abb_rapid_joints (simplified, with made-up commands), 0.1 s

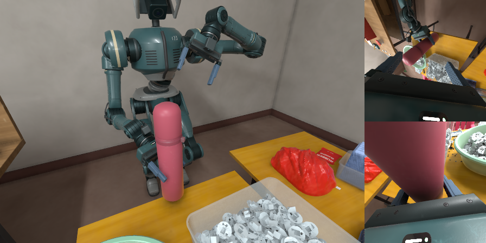R joints 10 10 -11 97 -150 41 -19, 581 -140 142, 83 39 -41, 43 -90 0, 76. L joints 88 33 -68 110 -93 76 -112, 456 6 408, 27 -52 -81, 22 85 -48, 110. Torso joints 273. Camera 978 -264 527, -82 34 -45, 39 92 -3
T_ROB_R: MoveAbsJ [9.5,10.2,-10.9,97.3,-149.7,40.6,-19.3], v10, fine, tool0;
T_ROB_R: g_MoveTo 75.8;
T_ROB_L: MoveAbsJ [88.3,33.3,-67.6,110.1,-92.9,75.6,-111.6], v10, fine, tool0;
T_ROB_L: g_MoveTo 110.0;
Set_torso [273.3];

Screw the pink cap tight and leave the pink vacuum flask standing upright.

T_ROB_R: MoveAbsJ [13.7,8.0,-9.8,90.3,-152.2,37.9,-18.7], v300, fine, tool0;
T_ROB_R: g_MoveTo 66.0;
T_ROB_L: MoveAbsJ [82.9,41.7,-64.0,116.8,-94.6,67.3,-113.9], v400, fine, tool0;
